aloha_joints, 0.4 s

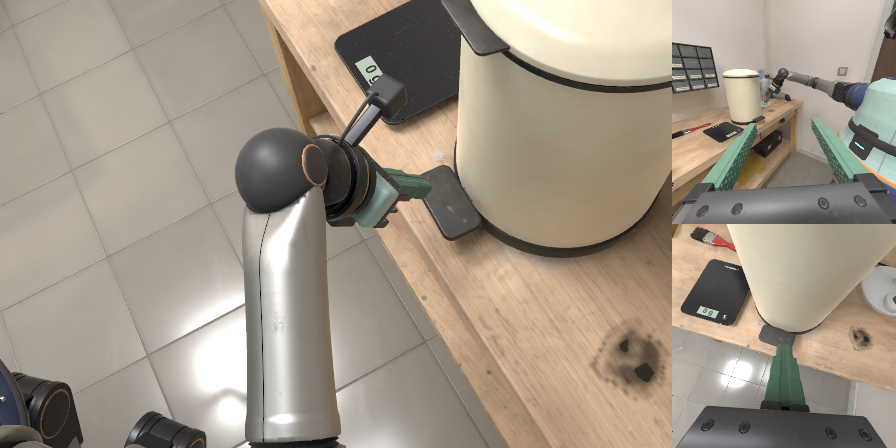R joints 96 94 -81 113 -111 83 51, 422 -525 180, 47 -31 -83, -55 -84 0, 0. L joints 57 35 -20 85 -47 89 -44, 438 118 334, -22 -97 -7, -97 21 10, 80. Torso joints 347. Camera 88 -631 846, 37 23 -90, 30 -95 -12
[1.003, 0.603, -0.352, 1.480, -0.824, 1.552, -0.769, 1.00, 1.684, 1.645, -1.416, 1.970, -1.939, 1.442, 0.890, 0.00, 0.347]

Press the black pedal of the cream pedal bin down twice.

[1.002, 0.604, -0.352, 1.480, -0.824, 1.552, -0.769, 1.00, 1.576, 1.473, -1.481, 1.746, -1.930, 1.363, 0.919, 0.00, 0.347]
